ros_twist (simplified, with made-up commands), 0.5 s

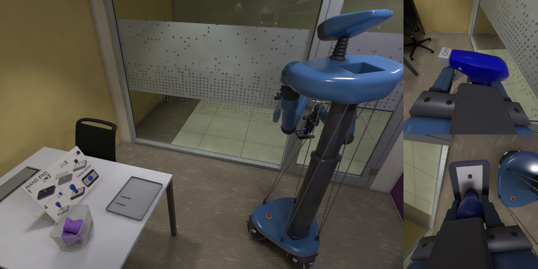R 325 -241 206, 25 -2 -97, -97 -1 -25, 46. L 472 10 466, 70 58 -41, 64 -77 0, 62. Base. Camera -1007 1103 1281, 79 -25 -56, -30 -95 0

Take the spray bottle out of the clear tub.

right_twist: {linear: {x: 0.000, y: 0.000, z: 0.000}, angular: {x: 0.00, y: 0.00, z: 0.00}}
right_gripper: {position: 0.036}
left_twist: {linear: {x: 0.000, y: 0.000, z: 0.000}, angular: {x: 0.00, y: 0.00, z: 0.00}}
left_gripper: {position: 0.060}
cmd_vel: {linear: {x: 0.006, y: -0.044}, angular: {z: -0.051}}
